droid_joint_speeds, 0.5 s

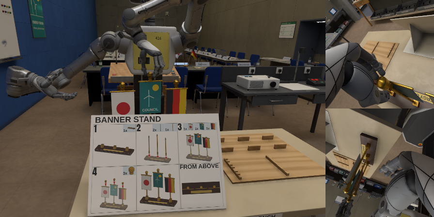R joints -10 53 20 88 -53 100 -76, 407 -428 293, 23 91 33, -10 36 -93, 104, tips 9 -10 133, 25 112 135, 7 113 135, -11 113 131. L joints 123 23 -99 98 -80 93 -36, 480 -49 351, 0 -1 -100, -60 -80 1, 32, tips 15 -27 134, 25 -74 135, 6 -75 136, -11 -75 132. Torso joints 789. Base. Camera 1476 -156 509, -94 16 -31, 16 99 2

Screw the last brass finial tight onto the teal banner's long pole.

[0.00, 0.00, 0.00, 0.01, 0.00, 0.00, 0.01, 0.00, 0.000, 0.000, 0.000, 0.000, 0.000, 0.000, 0.000, 0.000, 0.000, 0.000, 0.000, 0.000, -0.10, -0.14, -0.33, -0.65, 1.06, 0.25, 1.26, 0.69, 0.000, 0.000, 0.000, 0.000, 0.000, 0.000, 0.000, 0.000, 0.000, 0.000, 0.000, 0.000, -0.002, 0.000, 0.000, 0.000]
